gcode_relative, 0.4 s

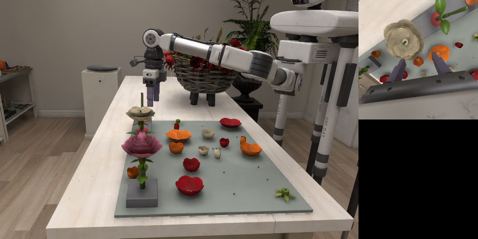R 848 29 1103, 1 0 -100, -48 -88 0, 68. Base. Camera 1054 999 1381, -29 -90 -33, -96 29 4

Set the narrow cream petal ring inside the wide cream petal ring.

G91 G1 X-88.8 Y-13.2 Z-19.4 A0.1 B0.2 C-0.5 S67.8
